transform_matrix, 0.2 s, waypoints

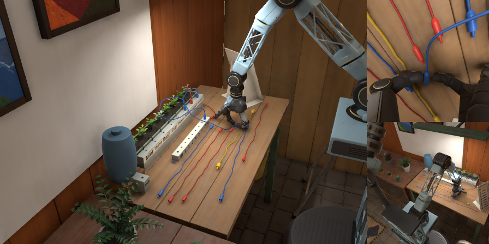R 635 -84 803, -1 -4 -100, 89 -45 1, 20, tips 0 -23 157, 30 125 157, 0 21 159, -30 122 159. Base. Camera 168 1403 1750, 40 -76 -51, -90 -44 -3
matrix: 0.451 0.893 -0.012 0.635 0.892 -0.451 -0.036 -0.084 -0.038 0.005 -0.999 0.803; gripper: 0.020; thumb: 0.000 -0.023 0.157; index: 0.030 0.125 0.157; middle: 0.000 0.021 0.159; ring: -0.030 0.122 0.159
base: 0.000 0.000 0.000

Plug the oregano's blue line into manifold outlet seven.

matrix: 0.450 0.893 -0.011 0.635 0.892 -0.450 -0.039 -0.084 -0.039 0.008 -0.999 0.802; gripper: 0.018; thumb: 0.000 -0.021 0.158; middle: 0.000 0.019 0.160; ring: -0.030 0.125 0.157
